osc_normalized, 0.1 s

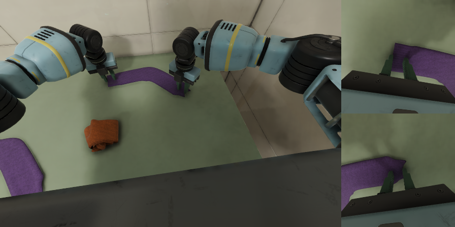R 590 -119 822, 1 -1 -100, -71 -71 0, 25. L 702 201 820, 18 2 -98, 17 -99 1, 27. Base. Head -8 58. Camera 188 -10 1281, 52 -7 -85, -14 -99 0

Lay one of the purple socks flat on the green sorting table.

[-0.001, 0.000, -0.011, 0.000, 0.000, 0.000, 0.55, -0.001, -0.006, -0.008, 0.000, 0.000, 0.000, 0.51, 0.000, 0.000, 0.000, 0.000, 0.000]
